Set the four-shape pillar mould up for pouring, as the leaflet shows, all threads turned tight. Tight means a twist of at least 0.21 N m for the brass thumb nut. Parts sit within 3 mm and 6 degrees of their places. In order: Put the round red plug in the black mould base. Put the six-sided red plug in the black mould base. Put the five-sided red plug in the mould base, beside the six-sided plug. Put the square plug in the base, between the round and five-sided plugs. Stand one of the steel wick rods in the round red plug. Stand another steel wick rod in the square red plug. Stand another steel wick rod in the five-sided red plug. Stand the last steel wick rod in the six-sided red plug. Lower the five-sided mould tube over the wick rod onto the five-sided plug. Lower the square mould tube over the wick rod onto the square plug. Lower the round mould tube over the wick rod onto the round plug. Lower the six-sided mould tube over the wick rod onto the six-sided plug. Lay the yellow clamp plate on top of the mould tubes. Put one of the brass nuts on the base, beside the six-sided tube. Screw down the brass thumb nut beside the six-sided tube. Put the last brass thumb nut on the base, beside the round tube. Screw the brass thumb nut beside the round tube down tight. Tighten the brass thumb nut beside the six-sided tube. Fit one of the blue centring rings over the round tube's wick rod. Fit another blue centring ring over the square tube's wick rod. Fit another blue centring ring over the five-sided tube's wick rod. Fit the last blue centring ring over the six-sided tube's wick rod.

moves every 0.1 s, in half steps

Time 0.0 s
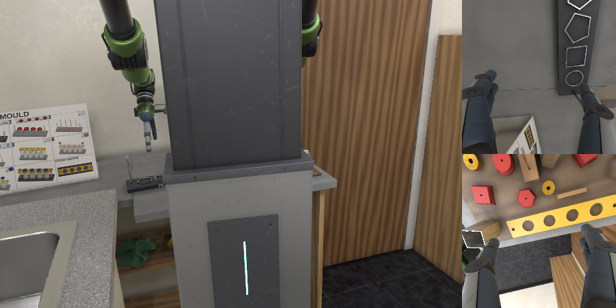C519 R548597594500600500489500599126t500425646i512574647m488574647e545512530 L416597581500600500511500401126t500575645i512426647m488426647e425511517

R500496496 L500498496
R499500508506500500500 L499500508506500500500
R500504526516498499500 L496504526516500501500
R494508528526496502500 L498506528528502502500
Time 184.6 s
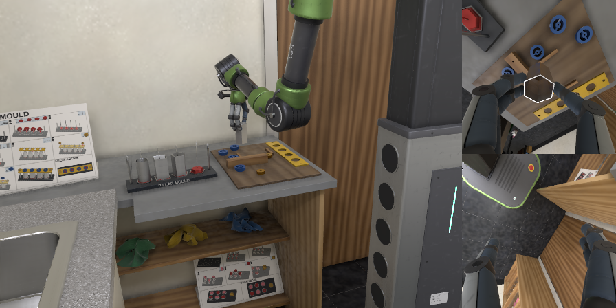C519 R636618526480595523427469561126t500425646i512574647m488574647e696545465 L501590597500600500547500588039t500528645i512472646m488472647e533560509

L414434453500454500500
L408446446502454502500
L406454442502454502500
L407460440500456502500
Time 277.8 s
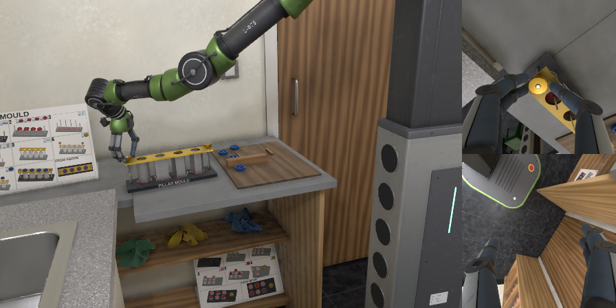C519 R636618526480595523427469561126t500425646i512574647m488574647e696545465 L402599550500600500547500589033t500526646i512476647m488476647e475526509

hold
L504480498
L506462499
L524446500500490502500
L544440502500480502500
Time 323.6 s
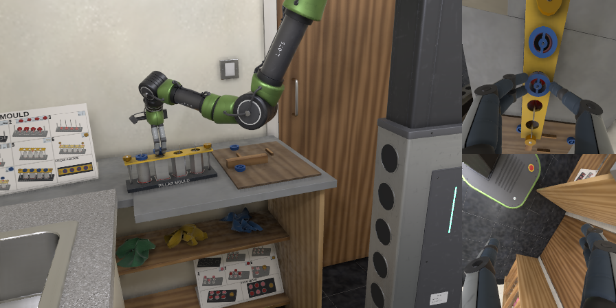C519 R636618526480595523427469561126t500425646i512574647m488574647e696545465 L428597558499600500466500594032t500524645i512475646m488475646e510555504

L500502500
L500506500498500498500
L500510500
L502510500
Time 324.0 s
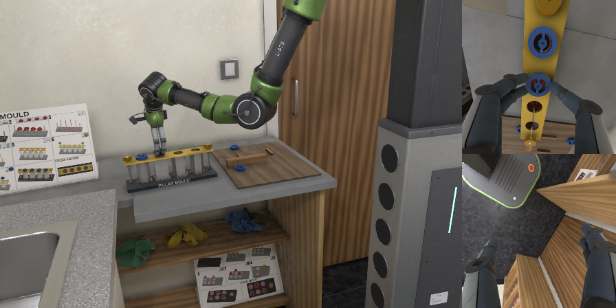C519 R636618526480595523427469561126t500425646i512574647m488574647e696545465 L428597558500600499466501594032t500525646i512476646m488476646e510554504

L502512498
L502510498
hold
hold
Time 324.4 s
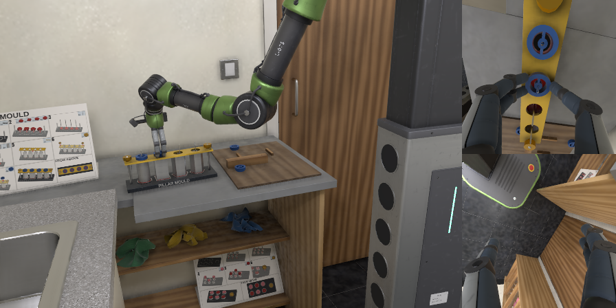C519 R636618526480595523427469561126t500425646i512574647m488574647e696545465 L428599558500600499466501594032t500525646i512476646m488476646e510554504

L502500498
hold
hold
Lt500494499i500505499m500504499
Lt500499500i500500501m500500501
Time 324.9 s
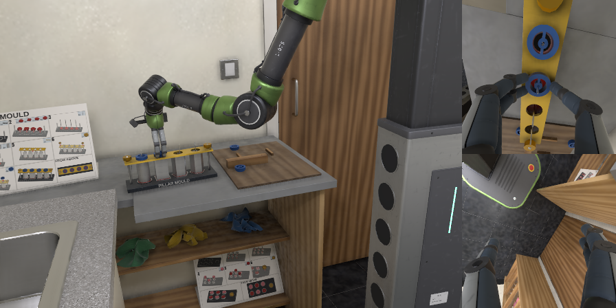C519 R636618526480595523427469561126t500425646i512574647m488574647e696545465 L428600558500600499466501594033t500525646i512476646m488476646e510554504

Lt500501500i500498500m500498500
Lt500503500i500497500m500497500
Lt500504500i500496500m500496500
Lt500509500i500492500m500492500
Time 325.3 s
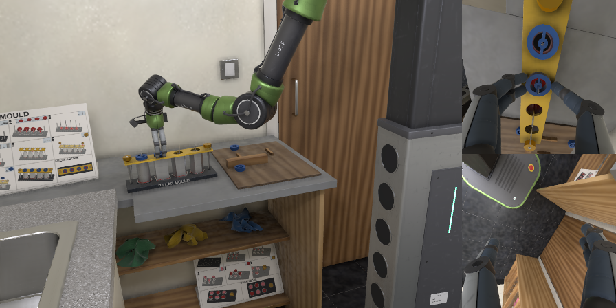C519 R636618526480595523427469561126t500425646i512574647m488574647e696545465 L428600558500600499466501594040t500529646i512473646m488472646e510554504

Li500489500m500491500
Li500489500m500491500
Li500495500m500496500
Li500500501m500499500
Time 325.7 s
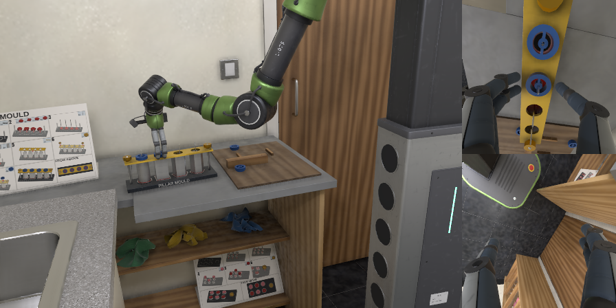C519 R636618526480595523427469561126t500425646i512574647m488574647e696545465 L428600558500600499466501594055t500535646i512463647m488464646e510554504

L502486498i500502500m500501500
L502466498i500502500
L509446511500506502500
L525434532500514502500
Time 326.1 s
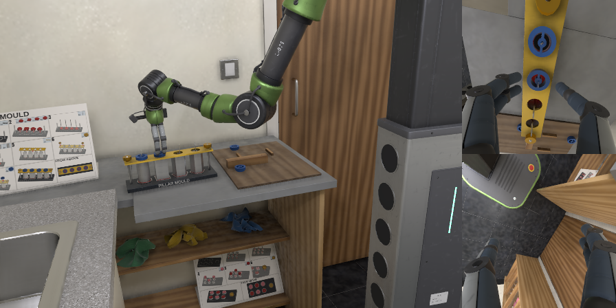C519 R636618526480595523427469561126t500425646i512574647m488574647e696545465 L428595559500600499467501594054t500536646i512464647m488465647e510554504

L547442560500524502500
L567462582498530500500
L580486597498532498500
L588506604498532496500
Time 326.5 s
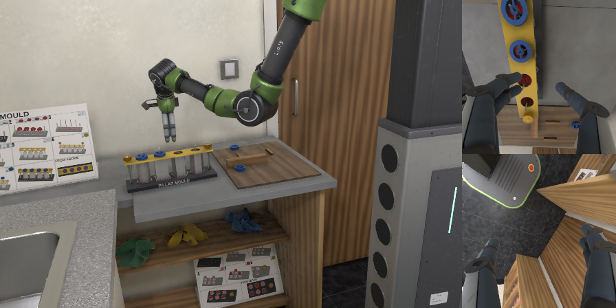C519 R636618526480595523427469561126t500425646i512574647m488574647e696545465 L437589570499600498480502598054t500536646i512464647m488465647e511554509

L592518604500530494500
L592528602500530496500
L592534600502528498500
L592540598504528500500
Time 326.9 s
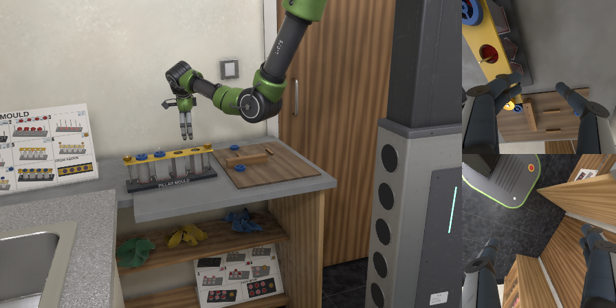C519 R636618526480595523427469561126t500425646i512574647m488574647e696545465 L453594589501600498499502600054t500536646i512465647m488465647e514553515

L592544596504526500500
L593546594504522500500
L593548594504516500500
L593548594
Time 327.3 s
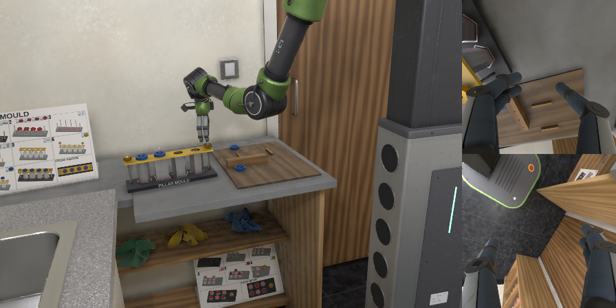C519 R636618526480595523427469561126t500425646i512574647m488574647e696545465 L466601603501600499511501599054t500536646i512465647m488465647e518553520

L593546594502506500500
L593546594
L591544594502504502500
L591544590
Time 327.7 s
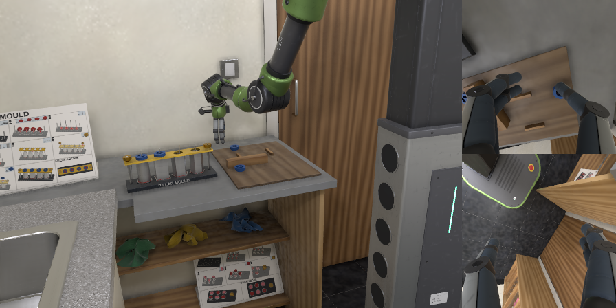C519 R636618526480595523427469561126t500425646i512574647m488574647e696545465 L483609621500600499514501599054t500536646i512465647m488465647e522550528

L580538581
L569532566502502500500
L548522546
hold
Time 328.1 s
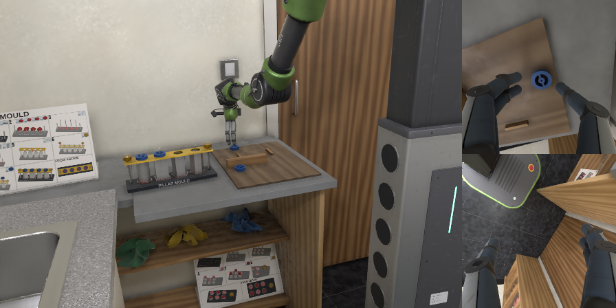C519 R636618526480595523427469561126t500425646i512574647m488574647e696545465 L493614631500600499515501599054t500536646i512465647m488465647e524546536

L511504509
hold
hold
hold
L500514498t500498499i500501500m500501500
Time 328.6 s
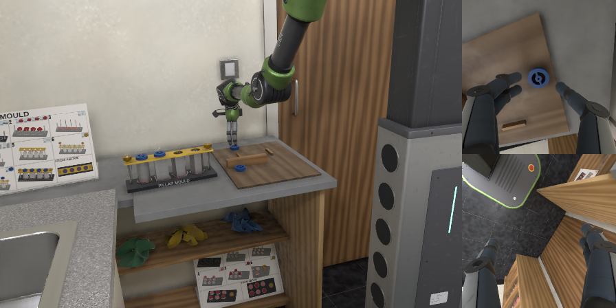C519 R636618526480595523427469561126t500425646i512574647m488574647e696545465 L494615633500600500515500599054t500536646i512465647m488465647e525546537

L500528498t500494499i500504500m500504500
L500538498t500498500i500501500m500501500
L498534498t500494499i500505499m500505499
L500524498t500501500i500502500m500502500
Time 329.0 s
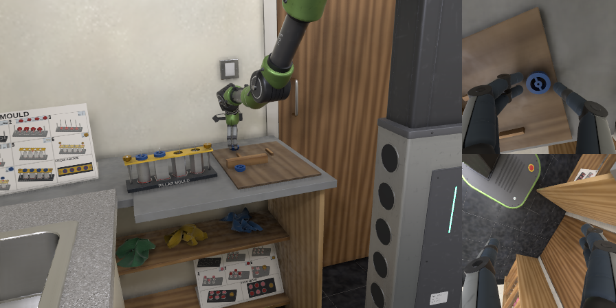C519 R636618526480595523427469561126t500425646i512574647m488574647e696545465 L494621633500600500515500599046t500531645i512468646m488468646e524545538

Lt500501500
hold
hold
Lt500496500i500504500m500504500
Li500505500m500505500
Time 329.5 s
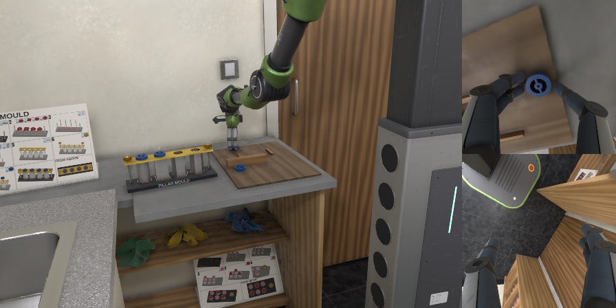C519 R636618526480595523427469561126t500425646i512574647m488574647e696545465 L494622633500600500515500599044t500531645i512470647m488470647e524544538

Lt500495500i500505500m500505500
Lt500496500i500505500m500505500
Lt500496500i500505500m500505500
Lt500496500i500505500m500505500
Lt500498500i500502500m500501500
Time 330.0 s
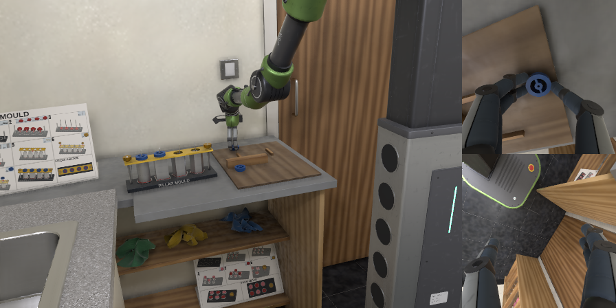C519 R636618526480595523427469561126t500425646i512574647m488574647e696545465 L494622633500600500515500599035t500527646i512475647m488476647e524544538

Lt500494498i500505498m500504498
Lt500489497i500508498m500507498
Lt500488496i500509497m500509497
Lt500488496i500510497m500509498
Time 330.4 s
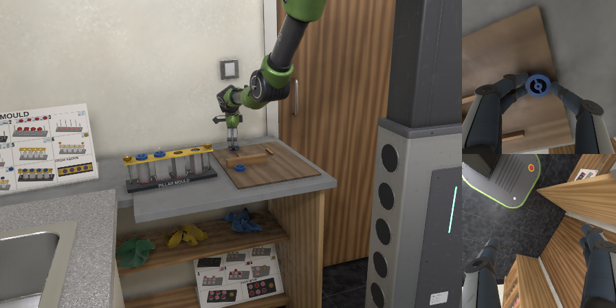C519 R636618526480595523427469561126t500425646i512574647m488574647e696545465 L494622633500600500515500599033t500525645i512475647m488476646e524544538

hold
L500496498t500489497
L500488498
L497476494
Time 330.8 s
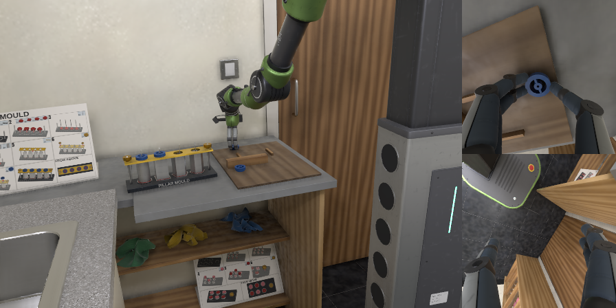C519 R636618526480595523427469561126t500425646i512574647m488574647e696545465 L494621633500600500515500599032t500525645i512475647m488476646e524545538

L486454479502498502500
L469438459504494502500
L455426436500492502500
L444422419496492500500
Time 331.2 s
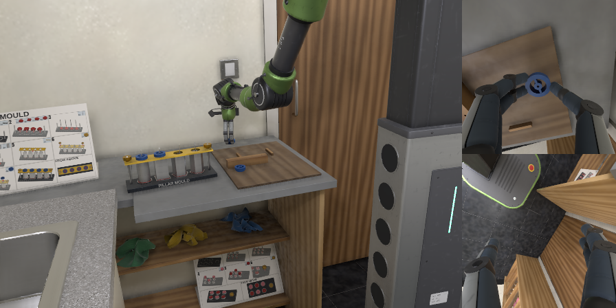C519 R636618526480595523427469561126t500425646i512574647m488574647e696545465 L489612626499600501512499599032t500525645i512475647m488476646e525549532

L437424409492492499500
L434428402492494497500
L432432400
L430436398496500498500
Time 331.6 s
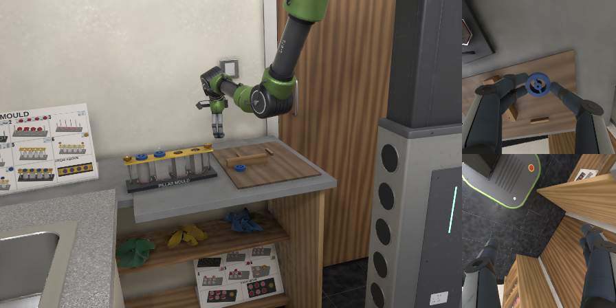C519 R636618526480595523427469561126t500425646i512574647m488574647e696545465 L478600611500600498509502600032t500525645i512475647m488476646e523553523

L430440398498502498500
L428444396500504498500
L429450392500504498500
L431458388500504498500
